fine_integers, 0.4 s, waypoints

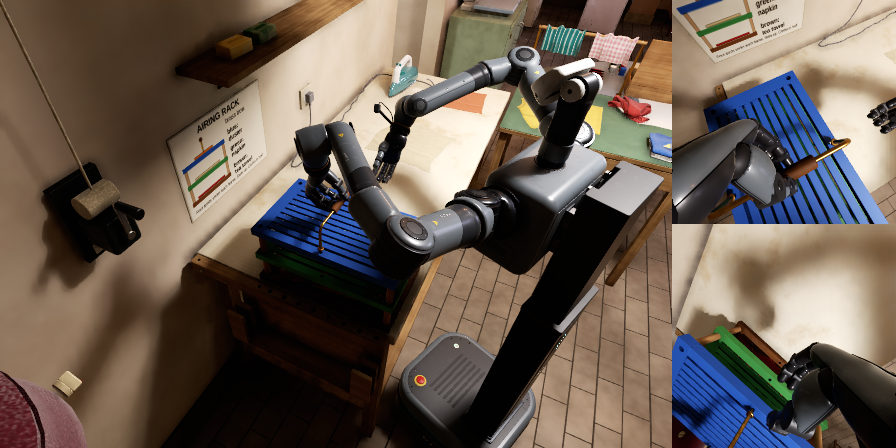R 486 111 1100, -35 91 -21, 17 -16 -97, 40, tips 17 18 124, 26 75 125, 6 75 124, -15 75 121. L 413 327 1156, -46 -49 -74, -73 -25 63, 13, tips 17 -29 124, 25 -59 125, 6 -59 124, -14 -58 121. Base. Camera -228 912 1885, 54 -48 -69, -66 -75 0
48612,11066,109999,-17357,-4203,1918,4044,1698,1811,12395,2611,7528,12484,560,7481,12436,-1512,7523,12080,41259,32745,115573,20370,-12860,-1821,1329,1685,-2914,12366,2456,-5904,12532,560,-5882,12444,-1353,-5766,12086,0,0,0

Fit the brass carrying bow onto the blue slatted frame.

48595,11052,110005,-17356,-4205,1917,4042,1704,1820,12396,2619,7556,12479,560,7487,12432,-1516,7459,12075,41198,32757,115302,20376,-12857,-1820,42,2051,-5859,11169,2355,-4088,11809,560,-5134,12136,-1358,-5248,11891,0,0,2
